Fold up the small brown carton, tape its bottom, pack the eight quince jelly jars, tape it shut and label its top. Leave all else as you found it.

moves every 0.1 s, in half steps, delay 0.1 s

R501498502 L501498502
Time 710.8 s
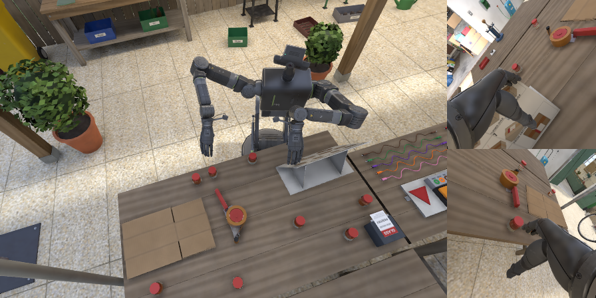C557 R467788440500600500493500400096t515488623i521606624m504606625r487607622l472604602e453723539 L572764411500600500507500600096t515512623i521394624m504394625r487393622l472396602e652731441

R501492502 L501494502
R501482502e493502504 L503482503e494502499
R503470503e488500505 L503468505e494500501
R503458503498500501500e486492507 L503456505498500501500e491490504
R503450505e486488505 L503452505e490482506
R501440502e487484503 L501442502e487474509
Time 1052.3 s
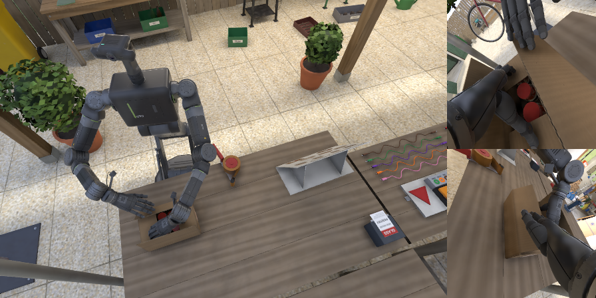C557 R373785350504600499598496481030t555604574i527643597m504653601r487644598l458622586e294753406 L414798325500600500595500532096t515536606i521370607m504369608r487369604l469375583e464746402

R502500499l502500500 Lt501499501
Rr493501499l502500500 Lt501498502i500501501m500504503r500502501l500501501
Rr492501499l501502498 L503488503t500493507i500507506m500508507r500507506l502505506
Rr492500499 L503464503t500488510i500512510m500513510r500512510l502509510
Rr491500499 L504432501t500488509i500512509m500514510r500512509
Rr491500499l500502497 L504408501t500490507i500513509m500514509r500513509l501508508
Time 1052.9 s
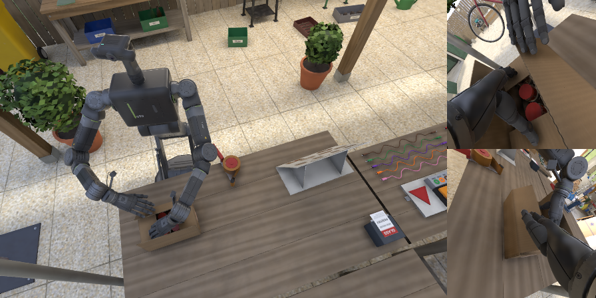C557 R373785350504600499598496482030t555604574i527643597m504653601r485646596l460623585e294753406 L414792325500600500595500532096t515528614i521381616m504380617r487380614l471383592e465744402

Rr491499500 L502390500t500493504i500512508m500512508r500512508l501509508
R500500498r491499501 L501382502500498500500i500512507m500512506r500512506l501510508e524454485
R501504496l499501498 L511396498498480501500t500496502i500514504m500512503r500513503l500510507
R502510490 L524420496493456504500t500495503i500513502m500512501r500512501l500510506
R506518485 L533452492488438507500t500492504i500511500m500512500r500512500l500510505
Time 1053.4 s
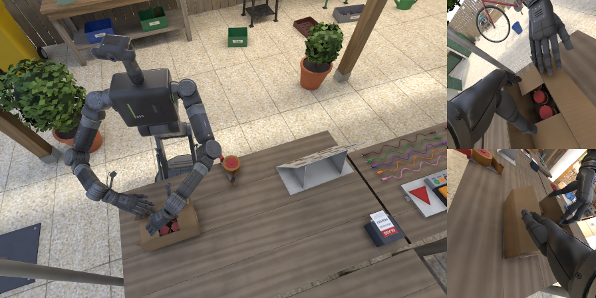C557 R373786350504600499598495482030t555604574i527643597m504653601r482646596l460622587e294753406 L416767325500600498590501544096t515518620i521402627m504399625r487400622l472398603e473737401

R507526481r492498502 L535478492488432507500t500492504i500507499m500512500r500511500l501509504
R506534483 L535494492488428507500t500489503i500508499m500512500r500511500l500507503
R504538484r493497502 L535496490488426507500t500489502i500511500m500512500r500512500l500508503
R503538488r494496504 L533496490488428507500t500491501i500512500m500512500r500511500l500511502
R500534492r496495505 L531494491488428507500t500490500i500505500m500505500r500505500l500508501
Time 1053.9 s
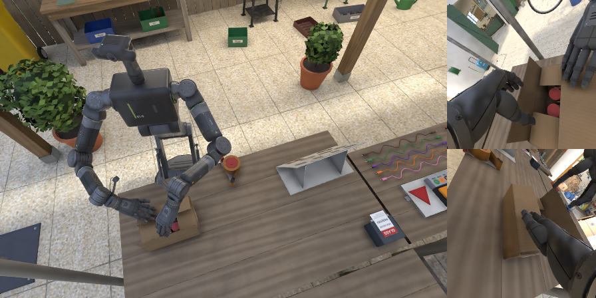C557 R375793346505600498598495482030t555604574i527643597m504653601r480645598l460621587e298755405 L425764321498599486548513587069t515503624i521418625m504419625r487419622l472413609e482743408

R499530498r496499500 L531494491486428505500t500488500i500505500m500504500r500504500l500505500
R498524500m500500501 L531494491486428505500t500489500l500504500
R496518501r497500498 L533498490486426505500t500488500
R495510503m500499502r498500498 L531502489488428505500t500496500i500503500m500502500
Rr499500497 L527524492490440506500i500500499m500501500l500499500
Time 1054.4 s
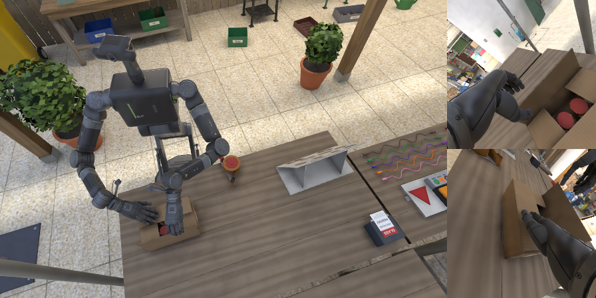C557 R375797345505600498598495481030t555604574i527643597m505655600r479644599l460622587e299757406 L433764318505597476489524596049t515487625i521424626m504423625r487422622l472420609e478749410

Rm499499501 L518548494493458502500t500497500i500499500l500501500
Rr500498500 L511562498496476501500t500493500i500502500m500501500l500501500
Rr501499499 L504552501498490500500t500499500i500499500m500499500l500499500
Rm498496504 L503532503t500499500m500499500l501500500e501508506
Rm498496505r502499501 L501514502e504498501
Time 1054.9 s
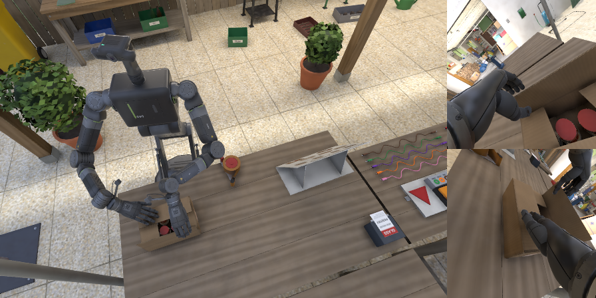C557 R375797345505600498598495481031t555604574i527643597m505656598r479644595l460622587e299757406 L436775317509596474469527591046t515484625i521423625m504423625r487422622l472420609e473755412

Rm498494507r502499501 Ll500501500
Rr503500502
Rm498494507r503499502
Rm498493507 L499498504
Rm498493508r501499502 L497496514502500500500
Rm497493508r501499502 L491496527504500501500
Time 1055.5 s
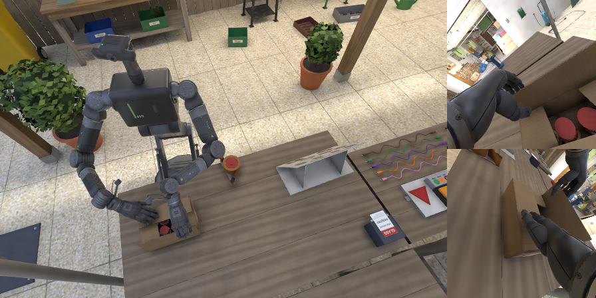C557 R375797345505600498598494481030t555604574i527643597m505655600r483644597l460622587e299757406 L436775318509596474469527591046t515484625i521422625m504423625r487422622l472421609e474754412

Rr501499502 L488496540507500504500
Rm497492508r501499502 L484500548509500504500
Rr501498503 L483504551513500505500
Rr500498503 L483512553516500504500i500501500m500501500
Rm498493508r500500501 L481522553516500504500
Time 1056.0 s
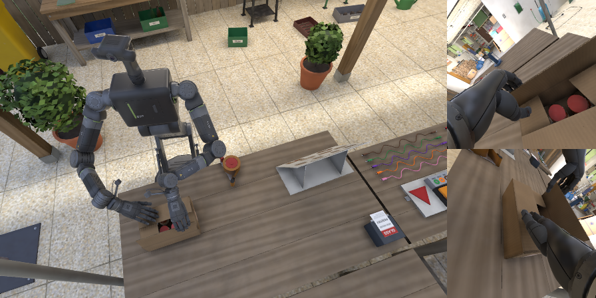C557 R376797345505600498598494481030t555604574i527643597m504654601r483643599l460622587e299757406 L432776328506598481469520593049t515484625i521420625m504420625r487420622l472420609e475757415

Rm498493508r500501500 L481532551517500504500m500504500
Rr500501499l500502497 L485544546519500507500i500505501m500505500r500503499
Rr499501499l500501498 L487550536519500507500r500503499
Rr499502497l500502497 L489552526517500506500i500505500m500506499r500501500
Rr499501498 L494546515515500506500m500506499
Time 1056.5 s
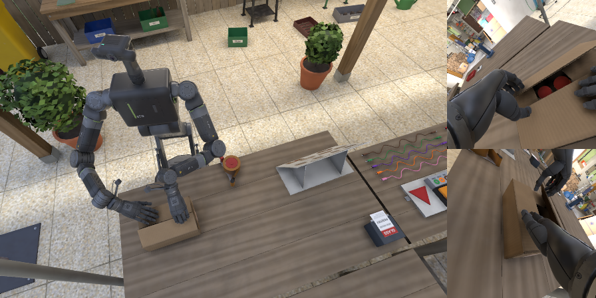C557 R376797345505600498598495481030t555604574i527643597m504654602r483644599l460621587e299757406 L429784338502600494468507595047t515484625i521423626m504420626r487423621l472420609e474761418

Rr500502497 L496538509e499504504
Rr500501498 L496530507508500502500m501506500r500499500
Lm501504500
Rm499493506r499504495 Lm500499500
Rm499494505r499504495
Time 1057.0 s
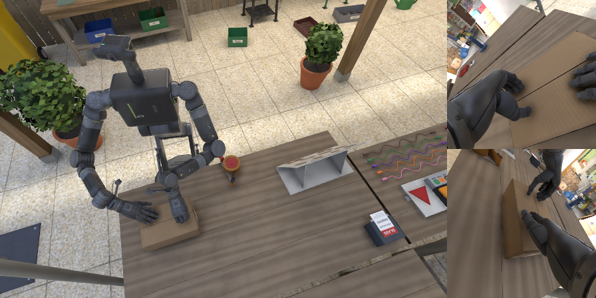C557 R375797345505600498598495481029t555604574i527643597m503652603r483642601l460622587e299757406 L428789339500600499468501595043t515483624i521423626m505427625r487422622l472420609e474761419

Lm500497500
Rr500502497 Li500503499m500498500
R495492505m500495505 L500496502500500500500
R494474509r500502497 L500480498496500499500t500501500
R491454518m500496505 L503460488491500496500
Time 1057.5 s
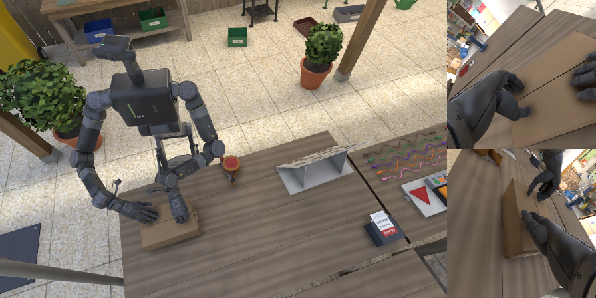C557 R375795345504600499598495480028t555604574i527643597m503651604r482644599l460622587e298756405 L428788339500600498468502595045t515484624i521425625m504424625r487422621l472420609e474761419

R489440528r500502497 L508446477487500495500m500499501
R487432538m501498502r500503496 L512436470485500494500i500498501m500498501
R488424542m501503497 L513428464484500496500m500498501
R490420539m501505495 L512422470488500497500t501498499m500499500
R492414531m500505495 L510418476t501498500i500499500
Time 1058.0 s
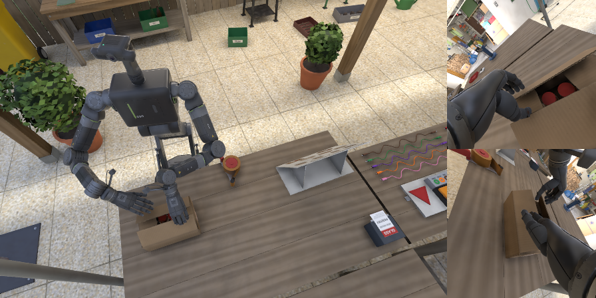C557 R372779353504600499598496480028t555604574i527643597m504651605r483644599l460622587e291751406 L431773332504599487468513594046t515484624i521423626m504422626r487422621l472420609e474756414

R494420525r500502497 L508422483496500499500t500499500m500501500
R495430519 L505432487e500464473
R496446516r499503496 L504448493
R497456512 L504458493498500500500
R498476508 L503476497
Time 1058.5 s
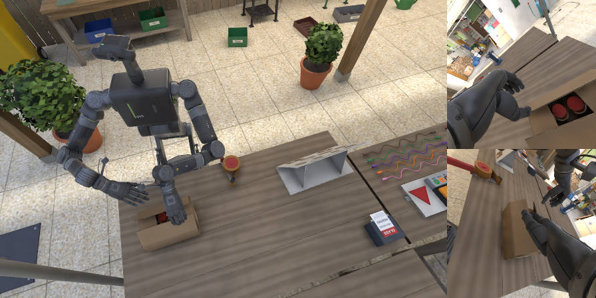C557 R371763358503600499598496480030t555604574i527643597m504653602r482644599l460622586e289746404 L432758328505599486468515594045t515483624i521423626m504423625r487422621l472420609e474748408

Rr500502498
R501496502r500502498
Rr500502497
R501498502r500502497l500501498
R496494501500504500500l500502497 L506494508498502500500
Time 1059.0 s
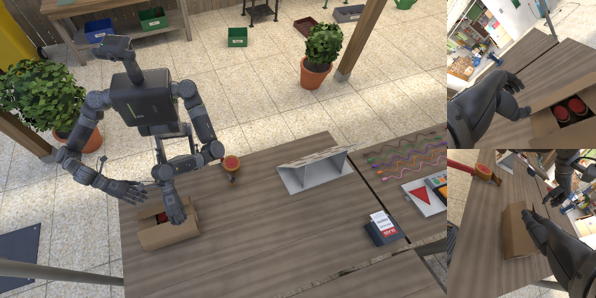C557 R371762358503600499598496480030t555604574i527643597m504653602r482645598l460622587e289745403 L432756328505599485468516593045t515483624i521423626m504423625r487422621l472420609e473748407

R483482496499516498500r500502498l500502498 L520484519498506500500
R464464489495532495500l499502497 L539470534498510500500
R445446482491550494500r500502497 L558456549496516499500
R431434477492560492500r500501499l499502498 L570444560494520499500
R422428473490568489500r500499501l500502498 L580438567494522499500
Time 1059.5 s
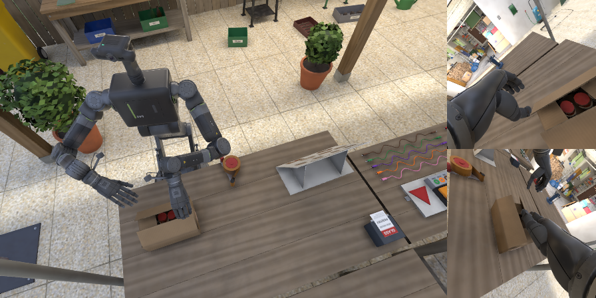C557 R360753354507600493587491452030t555604574i527643597m504653602r482647595l460622586e280741409 L442749336504598482478519596045t515483624i521423626m504423625r487422621l472420609e485747414

R418424472490572489500r500498502 L584436570496522499500
R418424472490574491500r500499501l500501499 L584436570496524499500
R422424473490572491500r500499500 L582438569496524499500e586468570
R431434477492562492500e477468509 L574446561496520499500
R443444482494552492500 L561454552498516501500
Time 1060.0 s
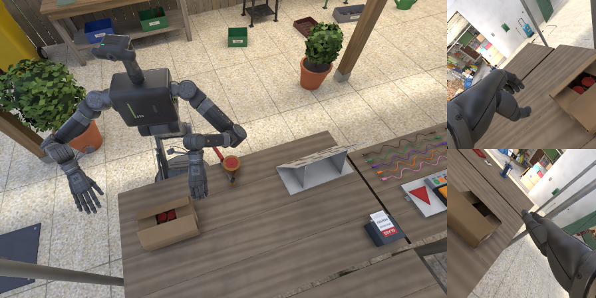C557 R341735346508598480544479413030t555604574i527643597m504653602r482644598l460624584e271733414 L462734352501597477497523597045t515483624i521423626m504423625r487422621l472420609e506741430

R456458485495540495500r500501500 L544464540498512501500
R470470488497528497500 L530474528498508500500
R485484494498514500500 L515486514
R494494499 L505494503500502500500
R500500502500500500500
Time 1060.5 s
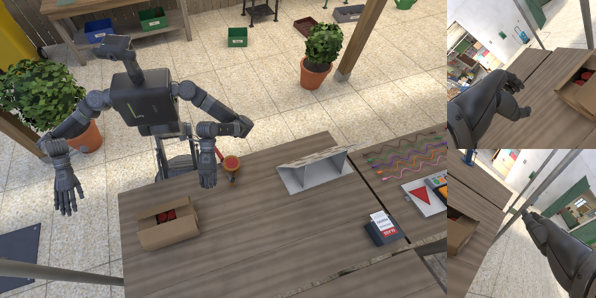C557 R334728344506597476524476406030t555604574i527643597m504653602r482645597l460624584e270731414 L468728358499597476503524597045t515483624i521423626m504423625r487422621l472420609e512738437

R500500502r500500499
hold
Rr500499500
Rr500500501
R500500502 L500500502
